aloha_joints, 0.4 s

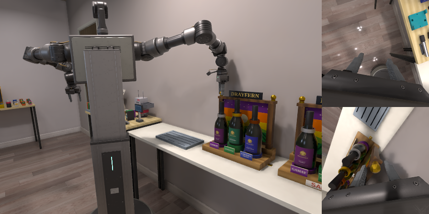R joints 70 133 -98 93 -66 13 157, -32 -744 367, 0 0 -100, 96 -27 0, 50. L joints 96 46 -117 118 -59 -25 -28, 514 296 308, 34 -3 -94, -9 -100 0, 66. Torso joints 911. Base. Camera -1237 -74 542, 96 -20 -19, -21 -98 -4
[1.669, 0.799, -2.034, 2.057, -1.032, -0.433, -0.480, 0.60, 1.215, 2.328, -1.709, 1.618, -1.159, 0.219, 2.736, 0.46, 0.911, 0.000, 0.000, 0.000]

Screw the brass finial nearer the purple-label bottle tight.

[1.668, 0.799, -2.034, 2.057, -1.032, -0.433, -0.481, 0.60, 1.204, 2.332, -1.693, 1.621, -1.166, 0.226, 2.732, 0.46, 0.911, 0.000, 0.000, 0.000]
